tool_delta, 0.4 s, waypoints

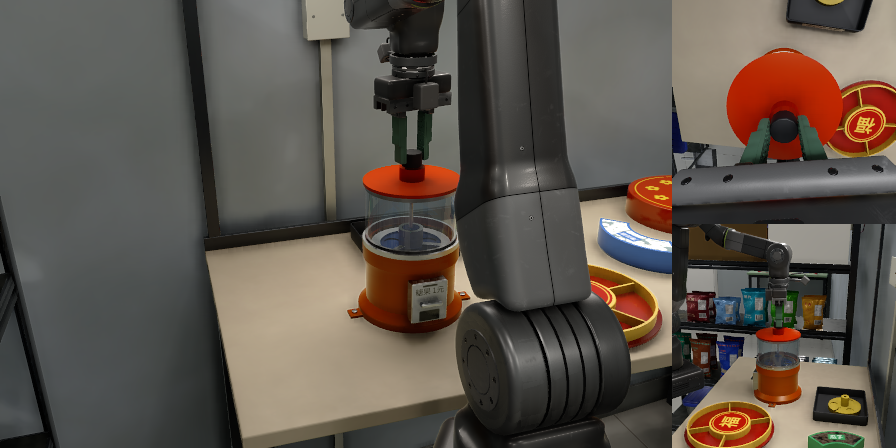R 110 294 990, 0 100 0, 88 0 47, 31. Camera 1364, -1 38 92, 100 3 0

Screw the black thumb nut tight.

R500500500500500501515
